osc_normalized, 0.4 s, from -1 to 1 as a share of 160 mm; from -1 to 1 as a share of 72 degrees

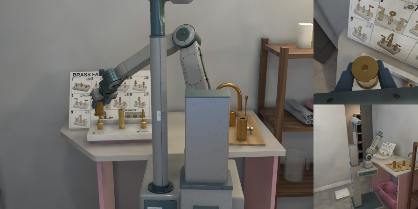R 431 475 168, 57 44 -69, 61 -79 0, 39. Base. Camera -1300 52 706, 95 8 -29, 8 -100 -2

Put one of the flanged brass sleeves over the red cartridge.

[0.003, 0.000, -0.164, 0.000, 0.000, 0.000, 1.00, 0.000, 0.000, 0.000]
